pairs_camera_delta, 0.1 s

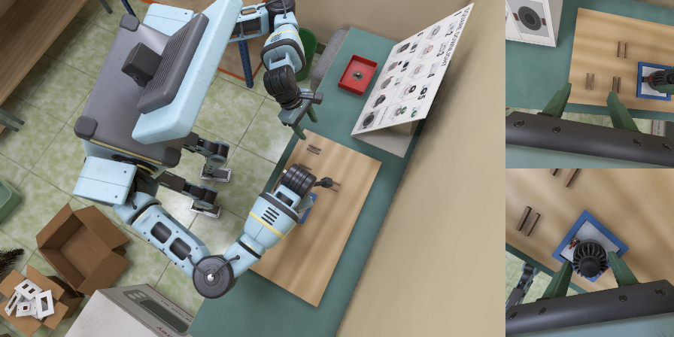R 138 97 967, 10 31 94, 40 86 -32, 60. L 176 -130 962, 49 52 70, -55 81 -21, 60. Base. Camera 1025, -10 -31 -95

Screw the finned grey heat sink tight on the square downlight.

R: position x=+0 y=+0 z=+0 rotation rx=+0.0 ry=-0.3 rz=-0.7 | L: position x=+0 y=+0 z=-1 rotation rx=+0.1 ry=+0.0 rz=+0.0 | base forward=+0 left=+0 turn_left=+0.0
